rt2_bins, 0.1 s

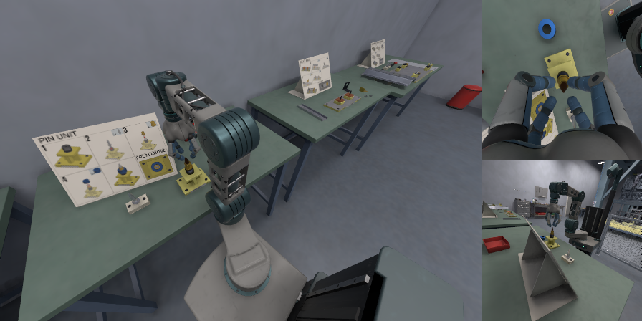R 473 -95 187, 0 0 -100, -27 96 0, 38, tips 0 -29 157, 28 0 157, 0 29 157, -28 0 157. Base. Camera -5 104 628, 47 -51 -72, -74 -68 0

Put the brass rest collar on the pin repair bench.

0 129 129 117 128 128 128 193 128 128 128 128 128 128 128 128 128 128 128 128 128 128 128
